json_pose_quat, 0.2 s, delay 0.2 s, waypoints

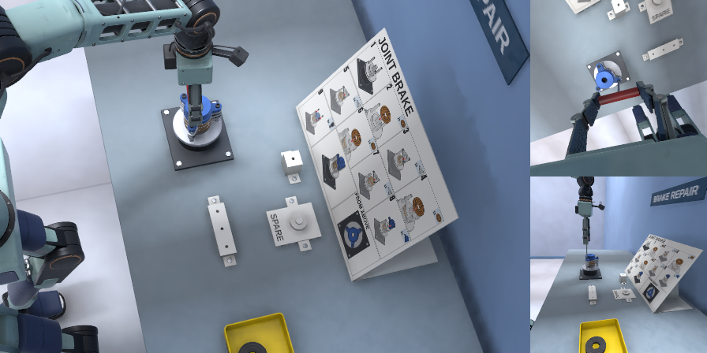R 467 137 1047, 1 0 -100, -13 -99 -1, 78. Base. Camera 278 -641 2384, 19 39 -90, 96 -25 9
{"arm": {"position": [0.467, 0.137, 1.047], "rotation": [0.002, -0.998, 0.065, -0.006], "gripper": 0.078}, "base": [0.000, 0.000, 0.000]}

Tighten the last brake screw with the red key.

{"arm": {"position": [0.467, 0.137, 1.041], "rotation": [0.002, -0.998, 0.068, -0.002], "gripper": 0.068}}
